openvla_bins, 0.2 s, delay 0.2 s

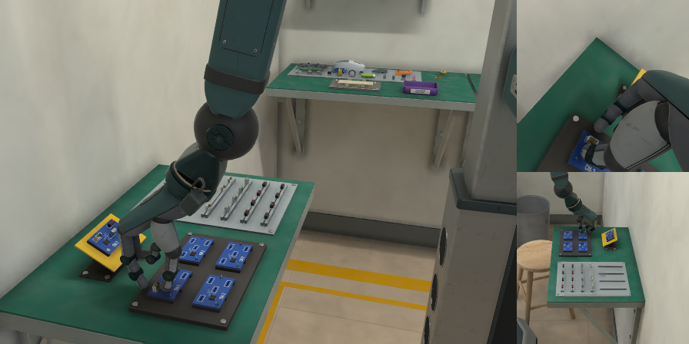R -140 145 654, 5 96 29, -95 -5 32, 9, tips 15 30 124, 15 64 126, 6 43 74. Base. Camera 427, 0 -91 -41

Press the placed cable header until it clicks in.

129 126 127 128 128 128 23 128 128 128 128 128 128 128 128 128 128 128 128
